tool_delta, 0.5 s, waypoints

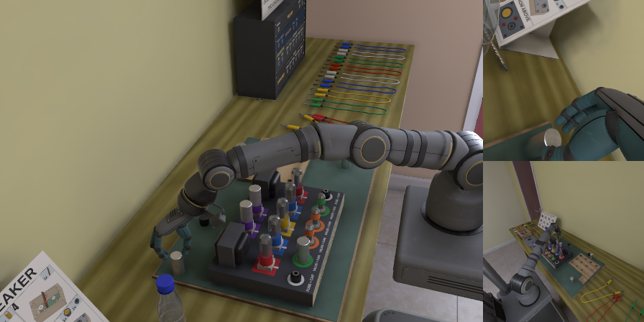R -180 711 727, 0 100 0, -99 0 -17, 28, tips 13 19 105, 18 60 105, 4 60 105. Base. Camera 781, -3 55 83, 100 5 0

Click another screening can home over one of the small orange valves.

R500500517500500500478t500506499i500494500m500495500 B500500500
